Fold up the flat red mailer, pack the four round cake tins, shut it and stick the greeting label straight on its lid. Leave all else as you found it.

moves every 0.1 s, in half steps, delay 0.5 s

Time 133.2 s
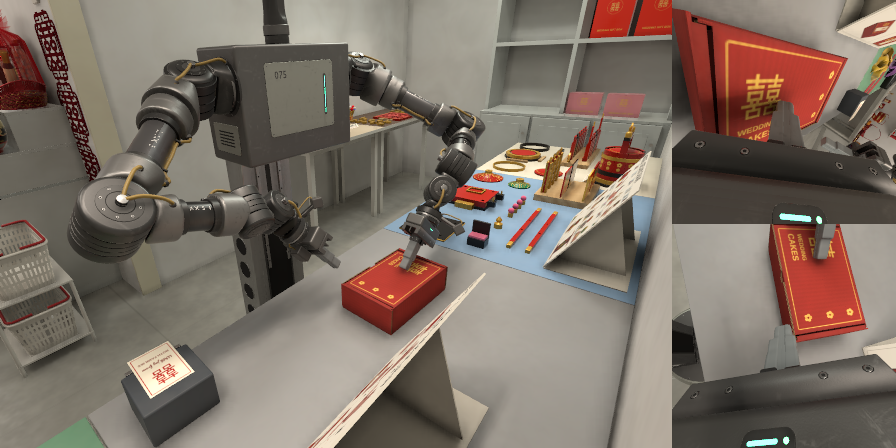C525 R491617437563575523566464434000e403550371 L537625445452574452448433448000e595560533

R402492452475508485500 L544474487
R404492451475508486500 L540488488
R404494451477506486500 L525498493
R404494451477506484500
R403494454477506484500
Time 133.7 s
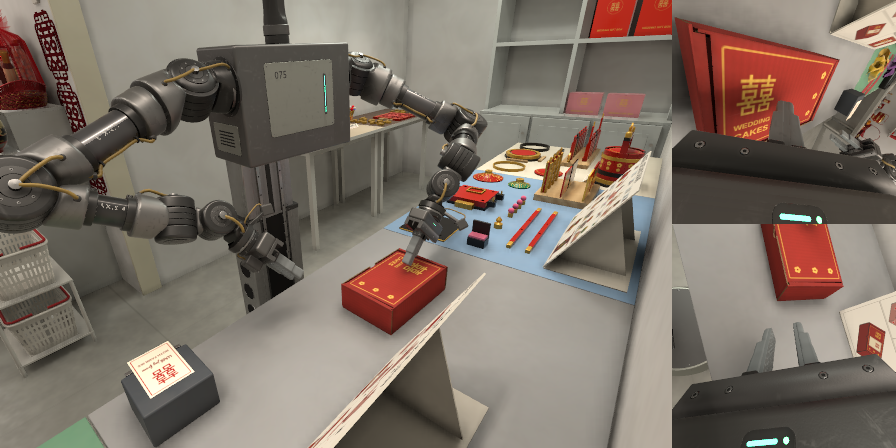C525 R468614423572569507558447438026e367540383 L540619444453574452448433448000e597555533

R400492452475508485500
R401492454475508486500 L500500500
R403494454477508486500
R402494452477508486500
R410494456479508485500
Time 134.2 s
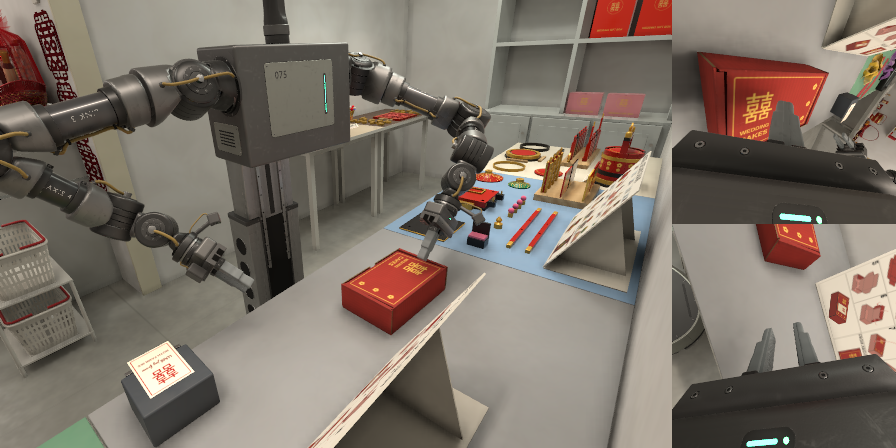C525 R443612411580559490547428448026e353525391 L547617442453574453448433448000e598553533

R437496471485504490500
R466498483492502494500
R485500490494502495500
R489500493
R489500493498502499500
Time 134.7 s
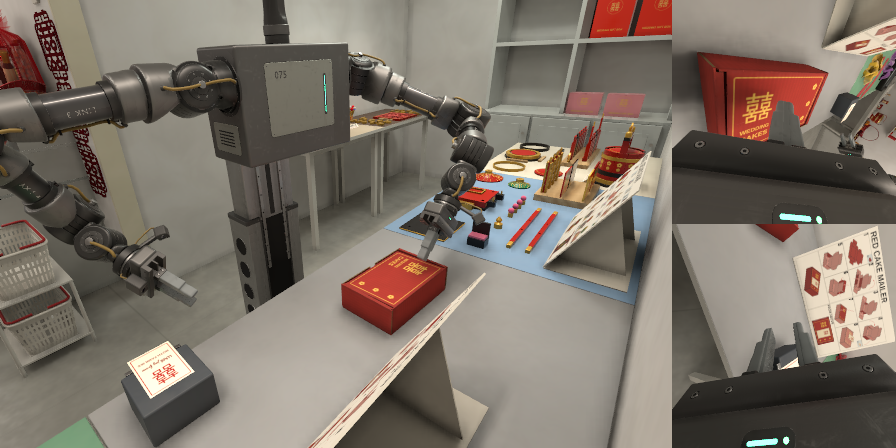C525 R418610399585545474534414462026e351523393 L547617442453574453448433448000e598553533

R488500493498502499500
R486500494497502497500
R486500494497502497500
R486500494495502497500
R488498493
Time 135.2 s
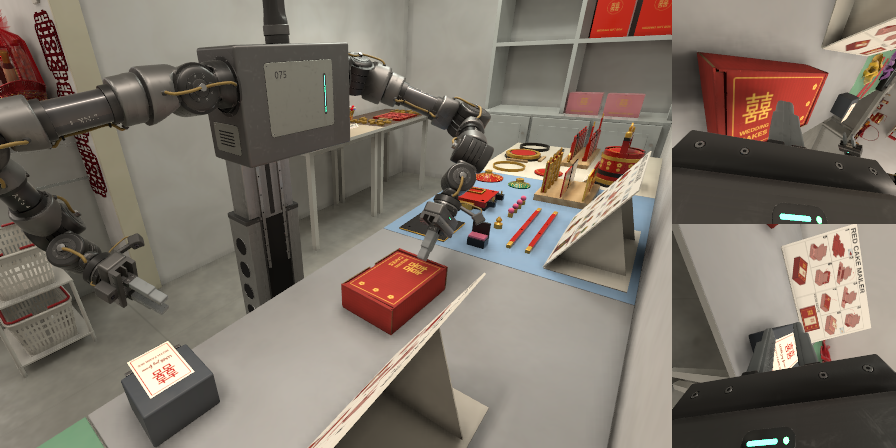C525 R410610395587539470530410468026e351526393 L547617442453574453448433448000e598553533

R488498493498502499500
R488500493497502497500e491504511
R486500494e487504514
R484500494495500497500e484498517
R483500492495500497500e484502517
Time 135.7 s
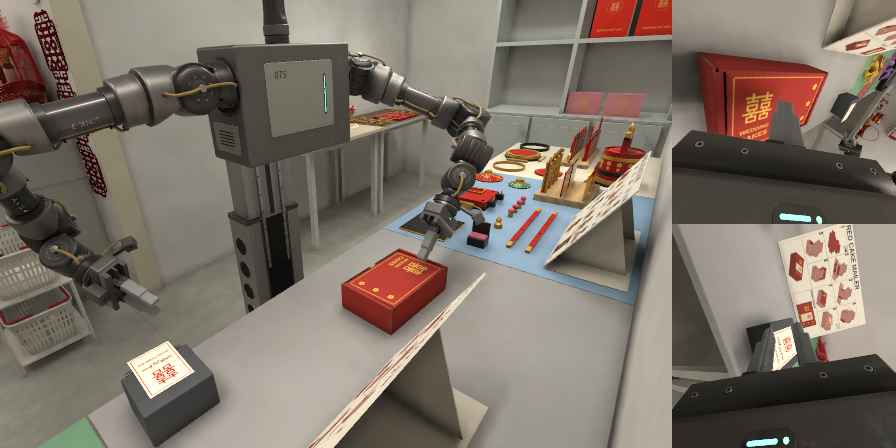C525 R406610393587536467527408470026e351528394 L547617442453574453448433448000e598553533

R481500493495502497500e483502520
R480498489495502497500e482500522
R482498489495502497500e485502519
R483500491495502497500e487504519
R483500491495502497500e487506519
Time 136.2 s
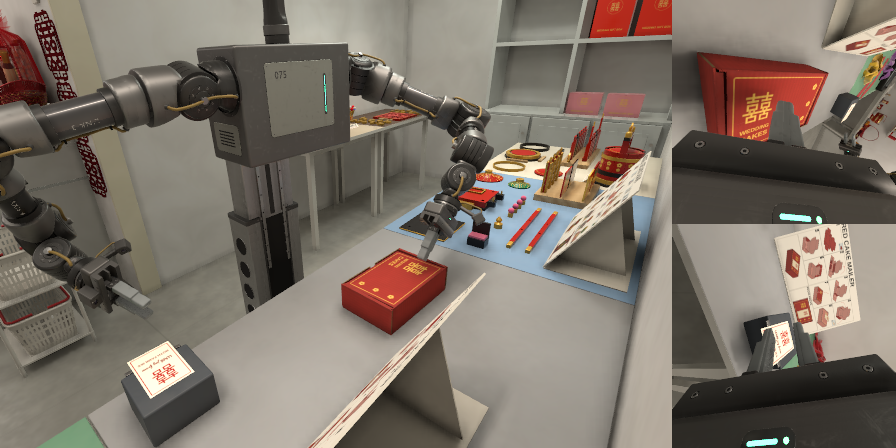C525 R403610391588534466525407472026e349529397 L547617442453574453448433448000e598553533

R483500491495502497500e490506515
R483500491e488504516
R483500491495502497500e489504518
R483500492e485506521
R483502491495502497500
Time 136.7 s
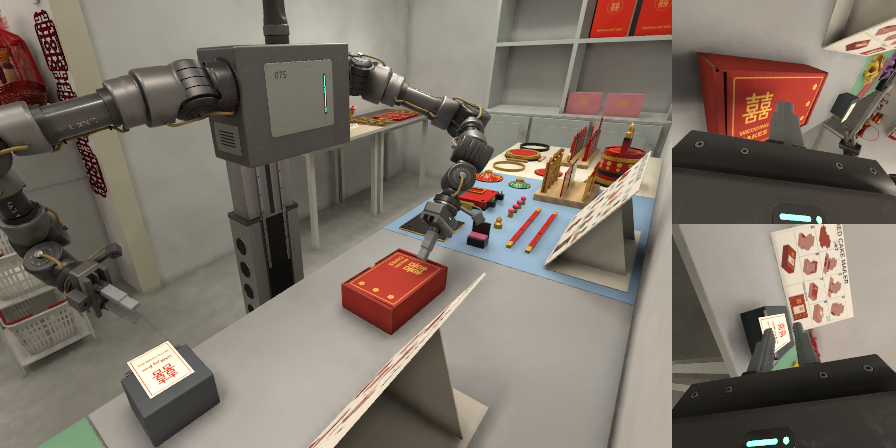C525 R399610389588531464523406476026e345530401 L547617442453574453448433448000e598553533

R472518477493500496500
R464536463489500493500
R480544466491502490500e479566569
R503540482494502493500
R513524494
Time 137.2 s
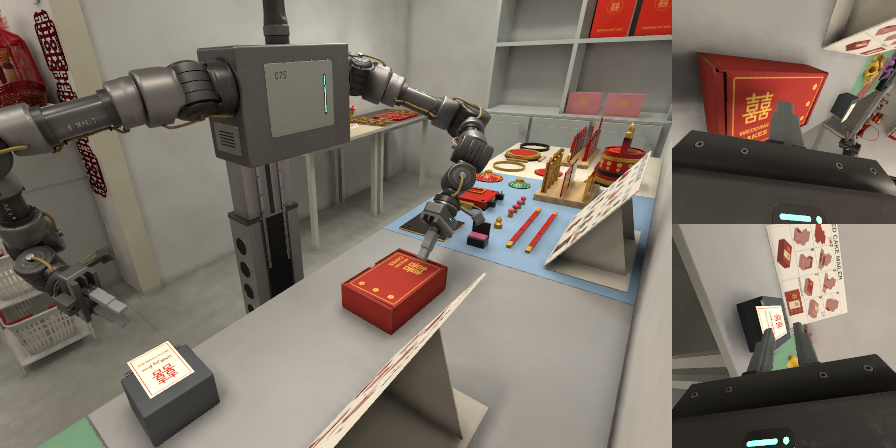C525 R394610387588527462521404479026e342531406 L547617442453574453448433448000e598553533

R510510499498500501500
R504502501500500500500
hold
R498500501
hold
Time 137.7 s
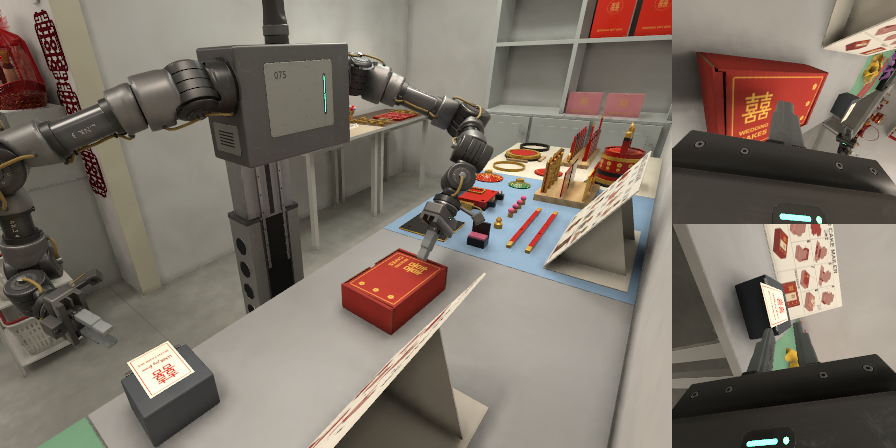C525 R390618381589520460515402485026e339544418 L546617442453574453447433448000e598553533

R500500500
R511512495492500494500
R522526491486500487500e503570553
R535530485485500486500
R542526481488500489500
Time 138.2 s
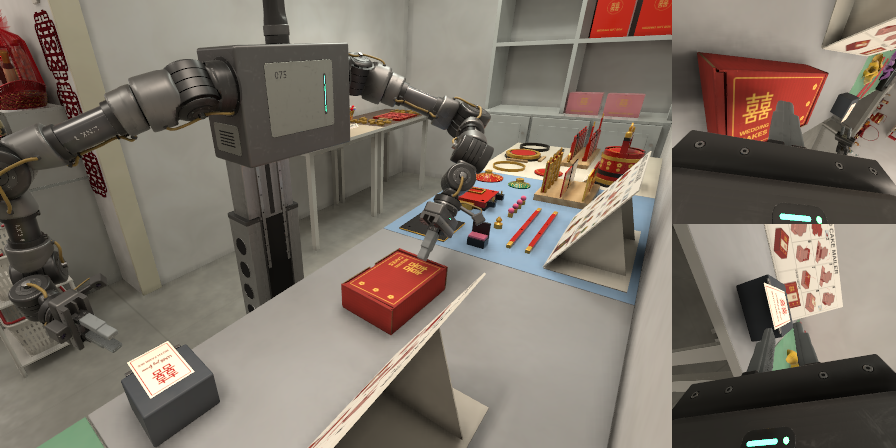C525 R391619381589519460514402485026e339544418 L547617442453574453448433448000e598553533

R544516479494500493500
R539510482
R524502489
hold
hold
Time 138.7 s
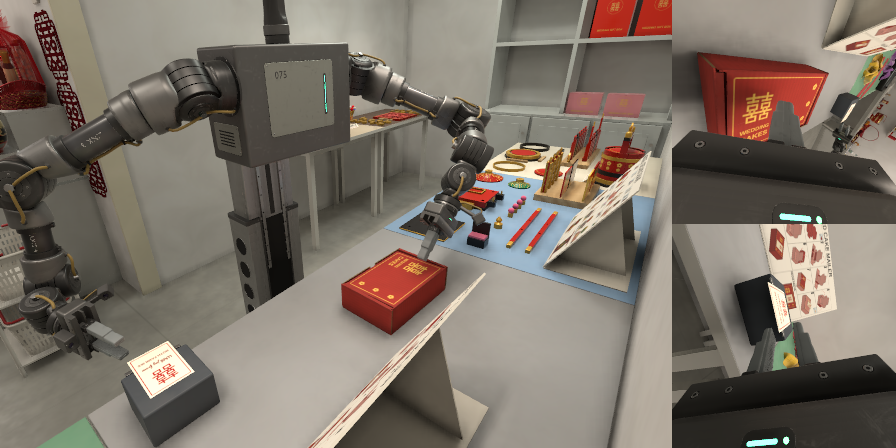C525 R396623379590509458507400493026e341557426 L547617442453574452447433448000e598553533

R498500501500500500474
R500500500
hold
hold
hold
